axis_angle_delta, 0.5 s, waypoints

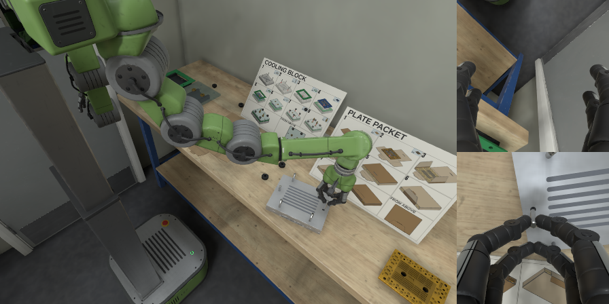R 458 -586 80, 0 0 -100, -16 99 0, 2, tips 18 -8 147, 18 10 147, -18 6 146, -18 -4 146. L 133 488 65, 0 0 -100, -70 71 0, 126, tips 18 74 147, 18 -74 147, -18 -74 147, -18 74 147. Base. Camera -157 -712 832, 49 50 -71, 71 -70 0

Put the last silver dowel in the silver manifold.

right position: 0.0 0.1 -0.5; rotation: 0.05 0.08 1.00 0.5; gripper: 0.0; thumb: 0.0 1.2 -0.5; index: 0.0 -1.8 -0.8; middle: 0.0 -1.4 -0.7; ring: 0.0 1.5 -0.8
left position: 0.0 0.0 0.0
base: 0.0 0.0 0.0
